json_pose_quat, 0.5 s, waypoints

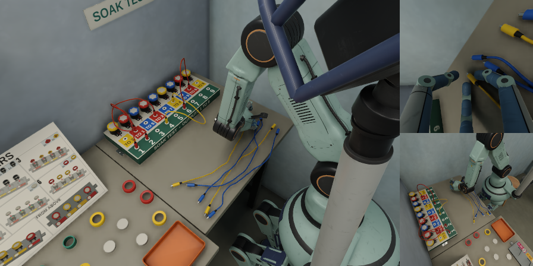R 338 -195 22, 15 -83 -54, -9 53 -84, 25, tips 0 -25 147, 22 13 146, -10 6 146. Base. Camera -1 489 781, 43 -49 -76, -77 -64 -3
{"arm": {"position": [0.338, -0.195, 0.022], "rotation": [0.047, -0.075, 0.874, -0.477], "gripper": 0.025, "thumb": [0.000, -0.025, 0.147], "index": [0.022, 0.013, 0.146], "middle": [-0.010, 0.006, 0.146]}, "base": [0.000, 0.000, 0.000]}

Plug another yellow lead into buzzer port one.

{"arm": {"position": [0.338, -0.195, 0.023], "rotation": [0.046, -0.075, 0.874, -0.477], "gripper": 0.018, "thumb": [0.000, -0.014, 0.147], "index": [0.023, 0.013, 0.146]}}
